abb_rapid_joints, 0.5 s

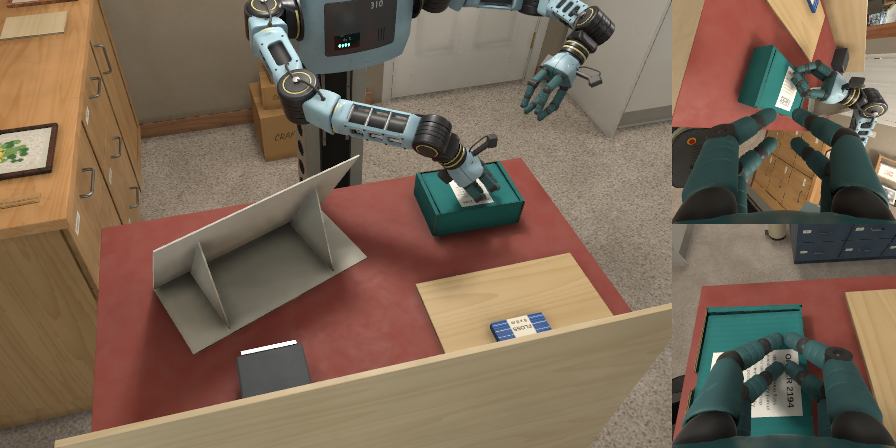R joints 80 7 -77 53 -80 58 -130, 612 97 99, 14 65 -75, 98 -21 0, 0, tips 18 -8 130, 19 8 130, -19 8 130, -19 -8 130. L joints 64 75 -52 98 -56 70 -54, 513 261 203, 27 -73 -63, 19 -60 78, 15, tips 19 16 131, 19 -15 131, -19 -15 131, -19 16 131. Torso joints 664. Base. Camera 1363 -566 975, -64 26 -72, 37 93 0
T_ROB_R: MoveAbsJ [79.5,6.9,-77.3,52.9,-79.7,58.4,-130.5], vmax, fine, tool0;
T_ROB_R: g_MoveTo 0.0;
T_ROB_R: Set_thumb [18.4,-7.8,130.4];
T_ROB_R: Set_index [18.6,7.7,130.5];
T_ROB_R: Set_middle [-18.6,8.0,129.8];
T_ROB_R: Set_ring [-18.6,-7.6,130.0];
T_ROB_L: MoveAbsJ [63.9,74.8,-52.0,97.6,-56.0,69.9,-54.0], vmax, fine, tool0;
T_ROB_L: g_MoveTo 14.9;
T_ROB_L: Set_thumb [18.7,15.7,130.9];
T_ROB_L: Set_index [18.6,-15.5,131.1];
T_ROB_L: Set_middle [-18.6,-15.4,131.2];
T_ROB_L: Set_ring [-18.6,15.5,131.3];
Set_torso [663.5];
Set_base [0.0,0.0,0.0];

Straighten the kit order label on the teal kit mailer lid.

T_ROB_R: MoveAbsJ [80.0,14.1,-80.8,71.6,-83.5,54.4,-117.6], vmax, fine, tool0;
T_ROB_R: g_MoveTo 25.1;
T_ROB_R: Set_thumb [18.4,-20.9,131.0];
T_ROB_R: Set_index [18.6,20.7,131.0];
T_ROB_R: Set_middle [-18.6,21.0,130.9];
T_ROB_R: Set_ring [-18.6,-21.1,130.8];
T_ROB_L: MoveAbsJ [63.7,75.0,-52.1,97.8,-55.9,69.6,-54.2], vmax, fine, tool0;
T_ROB_L: Set_thumb [18.7,16.0,130.4];
T_ROB_L: Set_index [18.6,-15.4,131.2];
T_ROB_L: Set_middle [-18.6,-15.9,130.6];
T_ROB_L: Set_ring [-18.6,15.3,130.8];
Set_torso [665.1];
Set_base [-0.1,0.0,0.0];
